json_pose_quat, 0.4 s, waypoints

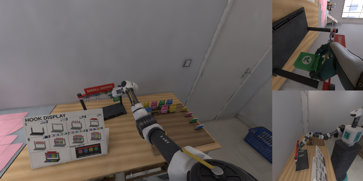R 744 -233 173, 76 -6 -65, 10 99 3, 53, tips 16 13 125, 24 80 125, 6 81 125, -10 43 56, -22 41 51. Base. Head -31 33. Camera 82 -49 672, 71 -43 -56, -51 -86 1
{"arm": {"position": [0.744, -0.233, 0.173], "rotation": [0.421, 0.052, 0.906, -0.010], "gripper": 0.053, "thumb": [0.016, 0.013, 0.125], "index": [0.024, 0.080, 0.125], "middle": [0.006, 0.081, 0.125], "ring": [-0.010, 0.043, 0.056], "little": [-0.022, 0.041, 0.051]}, "base": [0.000, 0.000, 0.000], "head": [-0.538, 0.568]}

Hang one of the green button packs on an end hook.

{"arm": {"gripper": 0.061, "thumb": [0.016, 0.009, 0.125], "index": [0.024, 0.084, 0.125], "middle": [0.006, 0.084, 0.125], "ring": [-0.010, 0.042, 0.057], "little": [-0.021, 0.041, 0.051]}}
